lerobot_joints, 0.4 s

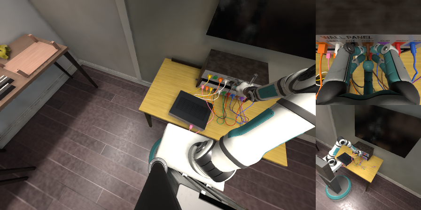R joints 25 31 118 125 21 0, 657 -190 961, 72 0 -69, -56 -58 -58, 24, tips 0 -22 146, 21 -7 147, 10 14 146, 12 -17 93, -16 -5 146. Torso joints 713. Base. Camera 0 208 1637, 39 16 -91, 37 -93 0
{"j1.pos": 24.7, "j2.pos": 30.7, "j3.pos": 118.3, "j4.pos": 124.6, "j5.pos": 21.4, "j6.pos": 0.0, "grip.pos": 15, "thumb_x.pos": 0.0, "thumb_y.pos": -21.9, "thumb_z.pos": 146.4, "index_x.pos": 21.3, "index_y.pos": -6.9, "index_z.pos": 146.6, "middle_x.pos": 10.1, "middle_y.pos": 13.6, "middle_z.pos": 146.5, "ring_x.pos": 12.2, "ring_y.pos": -17.0, "ring_z.pos": 93.1, "little_x.pos": -15.6, "little_y.pos": -5.3, "little_z.pos": 146.4, "t1.pos": 713.5, "forward.pos": 0.0, "left.pos": 0.0, "turn_left.pos": 0.0}

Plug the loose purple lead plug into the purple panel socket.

{"j1.pos": 32.2, "j2.pos": 24.6, "j3.pos": 122.8, "j4.pos": 115.7, "j5.pos": 21.2, "j6.pos": 7.3, "grip.pos": 15, "thumb_x.pos": 0.0, "thumb_y.pos": -21.7, "thumb_z.pos": 147.2, "index_x.pos": 21.3, "index_y.pos": -6.4, "index_z.pos": 147.2, "middle_x.pos": 9.9, "middle_y.pos": 13.6, "middle_z.pos": 146.5, "ring_x.pos": 12.0, "ring_y.pos": -16.7, "ring_z.pos": 93.6, "little_x.pos": -15.4, "little_y.pos": -5.1, "little_z.pos": 146.4, "t1.pos": 713.5, "forward.pos": 0.2, "left.pos": 0.0, "turn_left.pos": 0.0}
